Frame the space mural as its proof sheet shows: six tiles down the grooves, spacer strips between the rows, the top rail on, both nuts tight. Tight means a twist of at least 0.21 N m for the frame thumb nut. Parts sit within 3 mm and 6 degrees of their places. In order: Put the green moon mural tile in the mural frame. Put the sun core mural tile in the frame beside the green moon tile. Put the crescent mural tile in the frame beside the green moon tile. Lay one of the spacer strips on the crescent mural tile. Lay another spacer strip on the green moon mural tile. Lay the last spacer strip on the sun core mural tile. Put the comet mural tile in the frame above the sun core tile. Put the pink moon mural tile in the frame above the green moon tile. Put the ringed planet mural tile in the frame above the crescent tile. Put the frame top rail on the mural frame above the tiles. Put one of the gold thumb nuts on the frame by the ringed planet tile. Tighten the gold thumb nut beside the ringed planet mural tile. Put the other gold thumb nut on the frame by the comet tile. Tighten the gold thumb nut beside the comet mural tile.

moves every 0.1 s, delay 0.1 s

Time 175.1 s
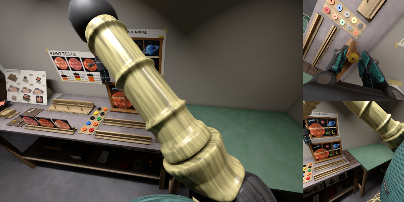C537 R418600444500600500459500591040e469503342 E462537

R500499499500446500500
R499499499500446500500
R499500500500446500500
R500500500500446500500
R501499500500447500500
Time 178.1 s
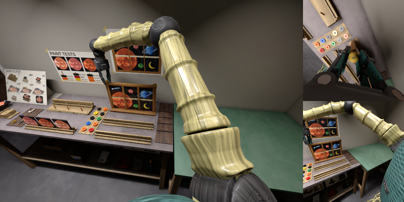C537 R418599444500600500580500559027e514516376 E462537

R500500500500523500492e498497498
R499500500500544500500
R499500499500553500500
R499500499500554500500
R499500499501554500500
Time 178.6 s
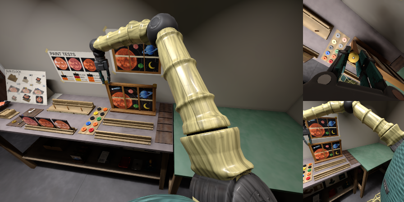C537 R418600444500600500600500498027e510512372 E462537

R499500499501554500500
R499500499500554500500
R499500499500554500500e486491488
R499500499500554500500
R498500499500554500500
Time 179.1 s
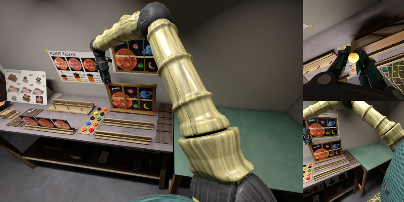C537 R418599444500600500550500413027e502506366 E462537

R498500499500554500500
R498500499500554499500
R498500499500553499500
R498500499500554500500
R498500499501554500500
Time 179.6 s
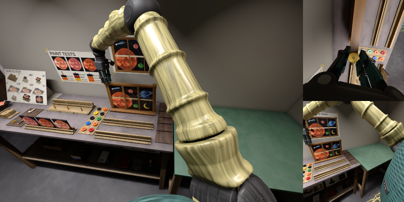C537 R418599444500600500451500413027e492501357 E462537

R498500500501553499500
R498501500500554499500
R498501500500554500500
R498501500501554500500e480499486
R498501500501554499500
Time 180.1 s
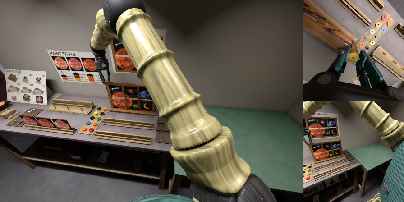C537 R418599444500600499400500498027e480501349 E462537

R499501500500554499500
R499501500500554500500
R499501500501554499500
R499501499501554499500
R499501499500554499500
